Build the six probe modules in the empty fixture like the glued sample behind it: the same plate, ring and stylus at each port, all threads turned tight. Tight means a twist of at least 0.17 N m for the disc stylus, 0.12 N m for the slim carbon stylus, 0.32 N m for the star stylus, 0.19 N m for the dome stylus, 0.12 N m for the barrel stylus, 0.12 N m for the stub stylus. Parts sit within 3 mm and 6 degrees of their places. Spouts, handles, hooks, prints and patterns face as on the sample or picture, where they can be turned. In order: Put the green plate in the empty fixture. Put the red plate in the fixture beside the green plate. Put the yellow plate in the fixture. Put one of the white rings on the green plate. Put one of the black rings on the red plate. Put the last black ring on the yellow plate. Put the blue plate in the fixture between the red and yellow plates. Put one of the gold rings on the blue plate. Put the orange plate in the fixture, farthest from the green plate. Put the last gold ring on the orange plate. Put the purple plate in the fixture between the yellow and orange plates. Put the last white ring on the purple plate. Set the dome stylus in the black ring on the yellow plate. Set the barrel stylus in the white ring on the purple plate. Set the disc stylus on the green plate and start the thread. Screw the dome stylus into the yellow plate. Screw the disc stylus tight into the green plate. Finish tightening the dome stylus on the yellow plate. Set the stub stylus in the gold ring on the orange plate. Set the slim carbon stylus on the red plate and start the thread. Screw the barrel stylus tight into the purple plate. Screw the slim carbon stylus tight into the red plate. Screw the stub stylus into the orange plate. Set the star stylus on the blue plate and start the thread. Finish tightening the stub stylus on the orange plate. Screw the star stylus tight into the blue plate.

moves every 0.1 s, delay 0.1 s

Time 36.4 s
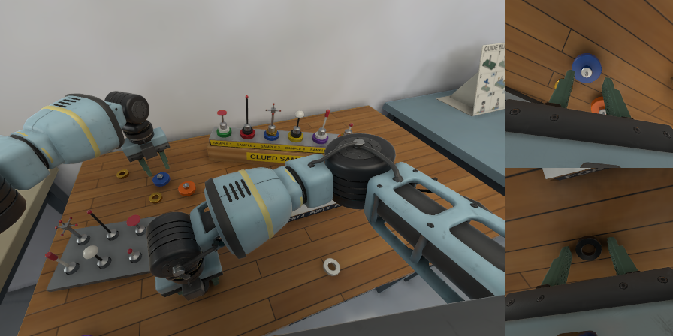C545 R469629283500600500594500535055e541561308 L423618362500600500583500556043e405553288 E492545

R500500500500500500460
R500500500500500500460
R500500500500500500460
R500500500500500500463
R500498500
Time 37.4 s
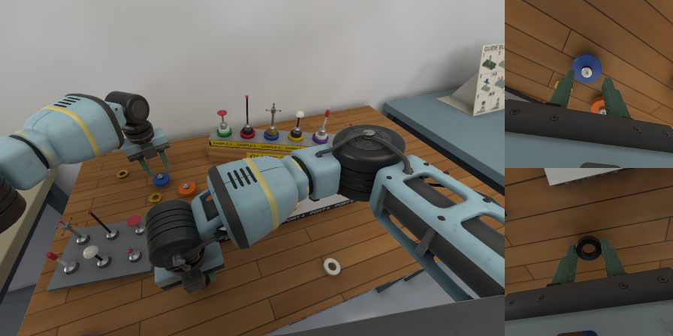C545 R471621286500600500594500535036e543557309 L424618362500600500583500556043e406553288 E492545

R534485531
R537490534
R537492535
R537492535e541489500
R537492535 Le500496500
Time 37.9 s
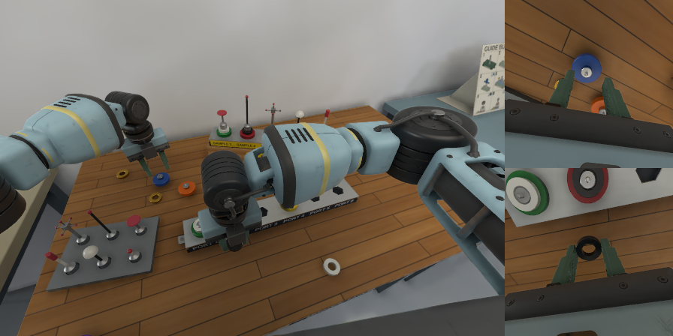C545 R490613303500600500594500535036e564551312 L423618362500600500583500556043e405553288 E492545

R537492535
R537492534
R537493534499500499500
R537492535
R535492533
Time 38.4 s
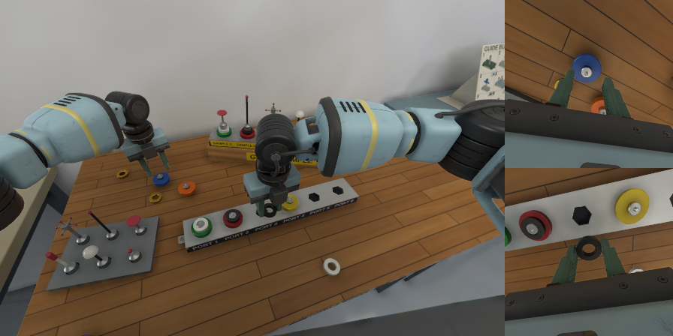C545 R510609323500600500594500535036e584547309 L423618362500600500583500556043e405553288 E492545

R532493529
R524495522
R515497514
R507499507
hold
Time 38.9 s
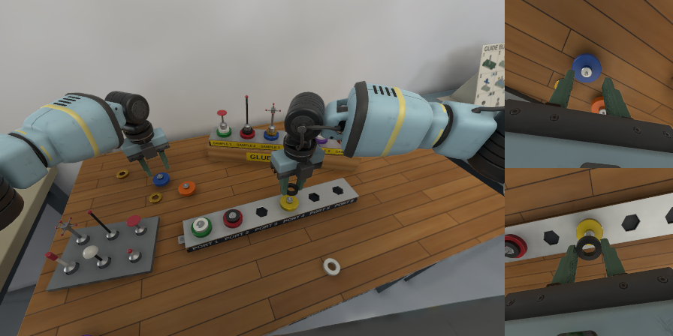C545 R524606335500600500594500535036e595545306 L423618362500600500583500556043e405552288 E492545

hold
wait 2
R500506500 L499504499
R500513500 L498509499
R500519500 L498514499
R500521500 L499516500
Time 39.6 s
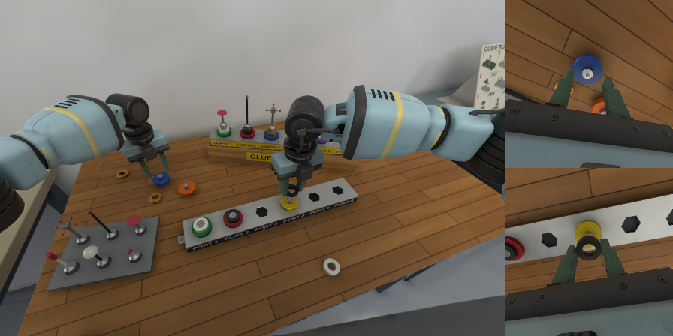C545 R524609335500600500594500535036e595547306 L423620362500600500583500556043e405554288 E492545

R501518500 L499513500
R500513500 L499509500500500500460
R500510500 L499504500500500500460
R500508500500500500515 L500501500500500500461
R500505500
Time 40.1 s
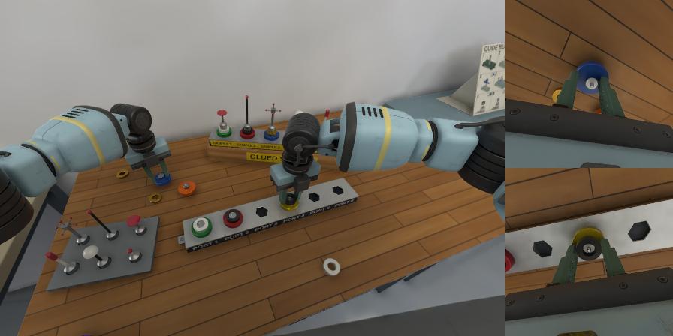C545 R524618335500600500594500535036e594551306 L423625362500600500583500556025e406557288 E492545

hold
hold
R500498501 L500500500
R500491501 L500494500
R501483501 L501485500
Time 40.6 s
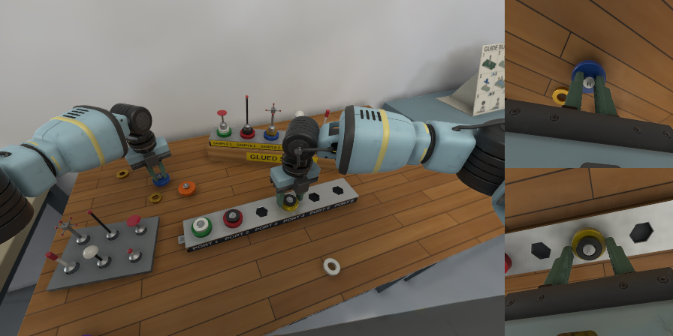C545 R524619335500600500594500535051e594552306 L423625362500600500583500556017e406557288 E492545

R508471505e508483497 L508473497
R518463510e513479495 L517467493
R529464516e519482491 L531474487
R538472521e521488489 L542487482
R542475525e521490488 L548493481
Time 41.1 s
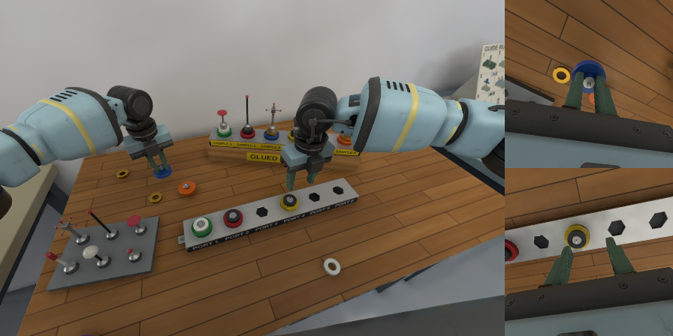C545 R531603339500600500594500535051e600544303 L430613359500600500583500556017e403550287 E492545

R543478524e518491489 L549497480499500500500
R541478523 L548497481
R538479522500500500500 L548496481e516495507
R529485516 L548497480e518495507
R519491510 L549497480e520497507
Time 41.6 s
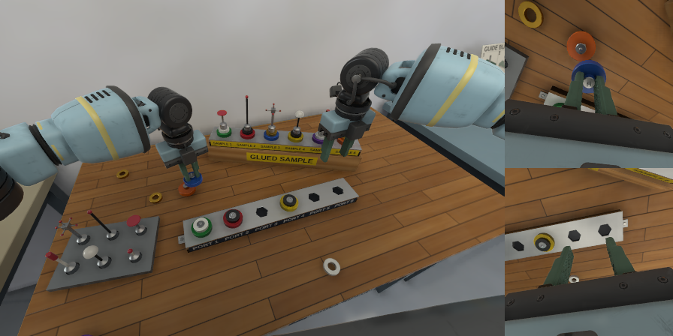C545 R554591352500600500594500535051e609539298 L457610348500600500583500556017e408548289 E492545

R508495505 L548497481
R502499502 L548498480
L549496481
L548497481
L546497481e532497505
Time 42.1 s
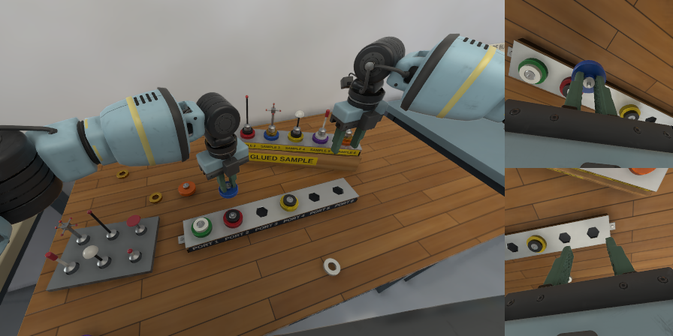C545 R559588355500600500594500535051e610538297 L484609338500600500583500556017e421548293 E492545

L541498483e531496504
L531498488
L519499492
L508499497
L502500499
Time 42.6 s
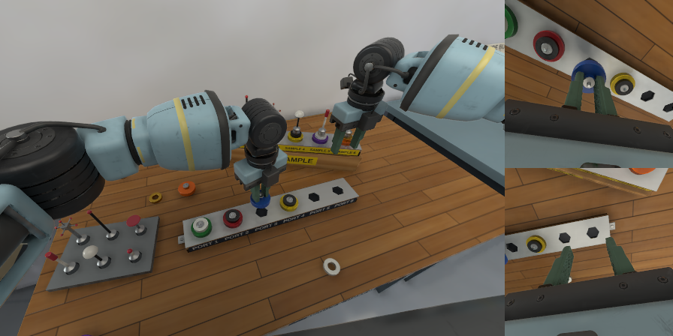C545 R559588355500600500594500535051e609538297 L503608330500600500583500556017e435547295 E492545

hold
hold
L500508500
L500516500
L500522500
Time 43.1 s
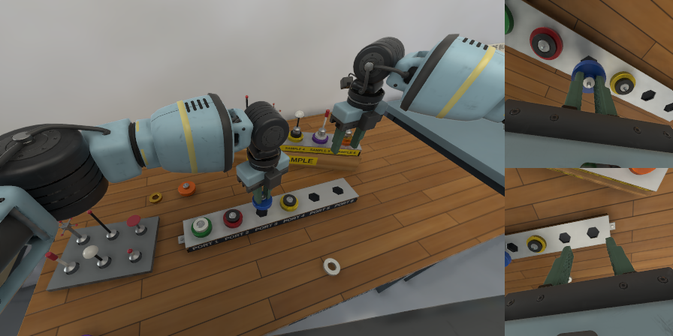C545 R559588355500600500594500535051e609538297 L504610330500600500583500556017e435548295 E492545

L500522500
L500518500500500501500
L500512500500502501500
L501505500500510500500
L500502500500518500500
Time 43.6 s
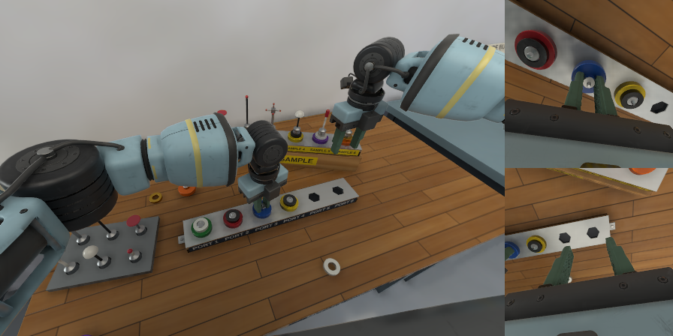C545 R559588355500600500594500535051e609538297 L504619330500600500585500553017e437553294 E492545

L500500500500522500500e500497500
L500500500500525499500
L500500500500525500500
L500500500500525500500
L500500499500526500500
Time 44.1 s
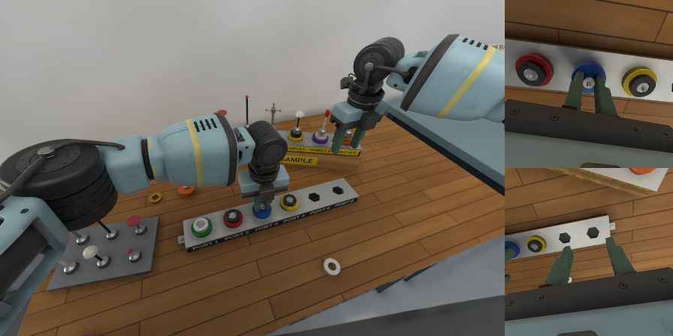C545 R559588355500600500594500535051e610538297 L504619330500600500599501517018e437553294 E492545

L500500499500526499500
L500500500500525499500e499497500
L500500500501525500500
L500500500501525500500
L500500500500524500500
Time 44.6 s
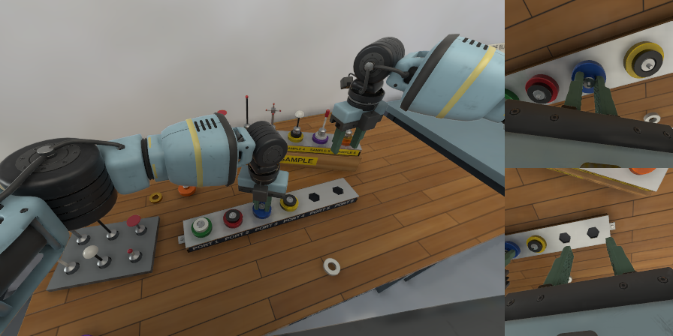C545 R559588355500600500594500535051e610538297 L504619330500600500596500473017e437553294 E492545

L500502500500512500500
L500503500500501500500
hold
L499502500
L499500500500498500500
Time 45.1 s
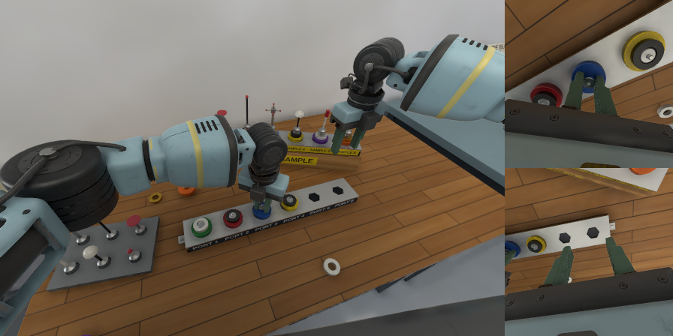C545 R559588355500600500594500535051e610538297 L504620330500600500592500460017e437553294 E492545

hold
hold
L500501500500499500517
hold
L500501500
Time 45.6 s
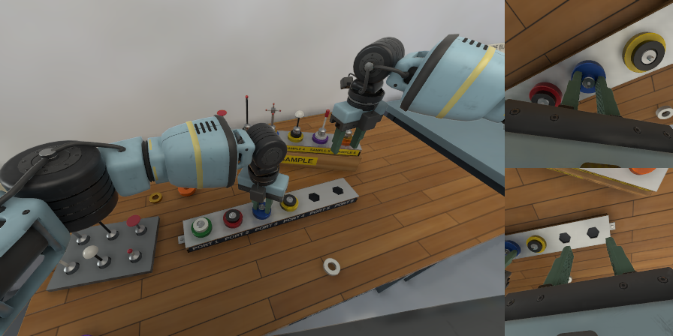C545 R559588355500600500594500535051e609538297 L504621330500600500593500463030e437554294 E492545

L499500500
L499493500
L498484500500499500521
L488475502500497500500
L475472505500496500500e478482500
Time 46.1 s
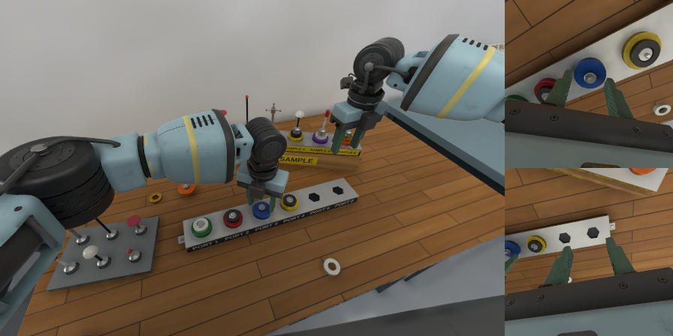C545 R559588355500600500594500535051e609538297 L503616330500600500593500464055e436552294 E492545

L461484509500495500500e467487498
L451500510499495500500e461497495
L446509511499495500500e459503492
L446508512500495500500
L447509511500495500500
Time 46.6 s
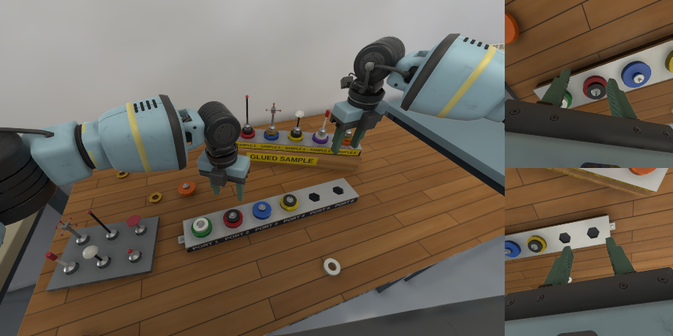C545 R559588355500600500594500535051e610538297 L479612335500600500596500473055e418548292 E492545

L447509510500495500500
L447509511500495500500e469502487
L446509512500495500500e472501487
L447508512500495501500e475502487
L447510511500495501500e477504487
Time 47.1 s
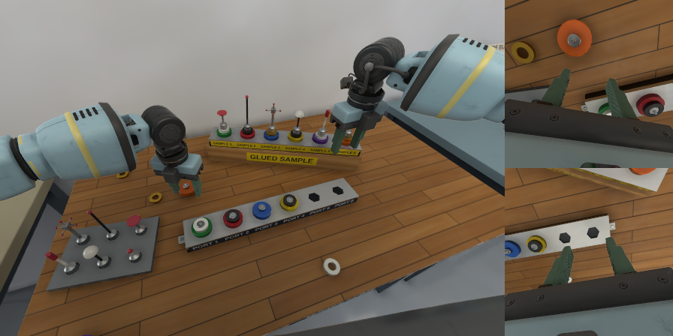C545 R559588355500600500594500535051e610538297 L449617341500600500598500482055e399550285 E492545

L449509510500495500500e480504487
L453508510500495500500e484503489
L464506508501495500500
L478505504500495500500
L490500503
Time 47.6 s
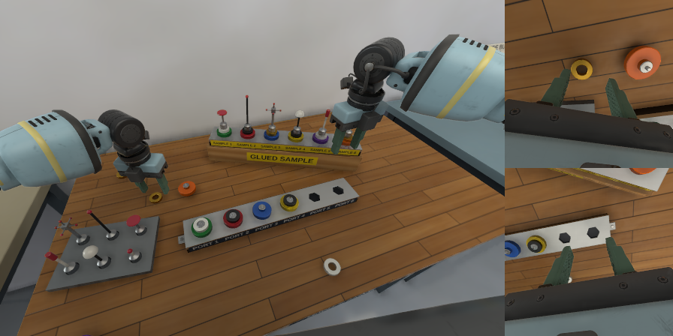C545 R559588355500600500594500535051e610538297 L425621345500600500600500492055e390552279 E492545

hold
hold
hold
hold
L500505499
L499511499
